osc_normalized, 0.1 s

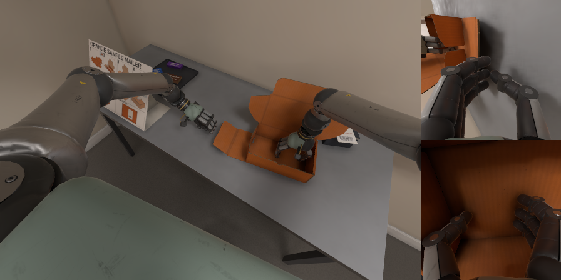R 623 -121 20, 0 1 -100, -1 100 1, 68, tips 0 -40 144, 23 49 146, 0 46 146, -23 45 146. L 603 247 42, 0 -79 -61, 1 61 -79, 0, tips 0 7 143, 23 -9 146, 0 -9 146, -23 -9 146. Base. Head 24 54. Camera 118 34 691, 53 24 -81, 41 -91 0

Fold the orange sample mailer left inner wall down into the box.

[0.000, 0.000, 0.000, 0.000, 0.000, 0.000, -0.13, 0.000, 0.000, 0.000, 0.000, 0.000, 0.000, 0.000, 0.000, 0.000, 0.000, 0.000, 0.000, -0.001, -0.055, -0.008, 0.000, 0.000, 0.000, 0.97, 0.000, 0.000, 0.000, 0.000, 0.006, -0.001, 0.000, 0.000, 0.000, 0.000, 0.013, 0.005, 0.000, 0.000, 0.000, 0.000, 0.000]
